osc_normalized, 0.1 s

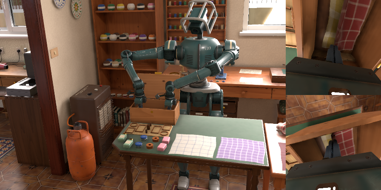R 333 -389 839, -13 2 -99, -99 5 13, 2. L 345 -186 839, -15 -7 -99, -99 5 15, 2. Base. Camera 2380 135 1740, -91 -22 -35, -22 97 -5

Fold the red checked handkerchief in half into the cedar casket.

[0.023, 0.001, -0.006, 0.000, -0.015, 0.000, 0.97, 0.023, -0.001, -0.006, -0.002, -0.015, 0.000, 0.99, 0.000, 0.000, 0.000]
